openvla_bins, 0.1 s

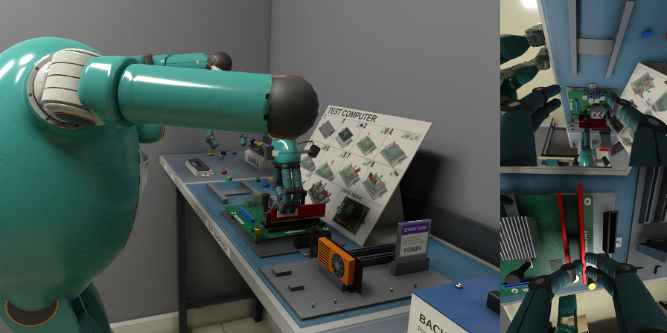R 78 86 927, 3 100 9, 35 7 -93, 0, tips 0 -8 145, 12 8 146, -12 8 147. L -61 -70 1204, 11 98 -13, 94 -6 34, 68, tips 0 43 145, 12 -42 147, -12 -42 147. Base. Camera 1223, 2 -97 -23

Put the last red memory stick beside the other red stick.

128 129 128 127 128 127 0 128 128 128 128 128 128 128 128 128 128 128 128 128 128 128 138 128 128 128 128 128 128 128 128 128 128 128 128
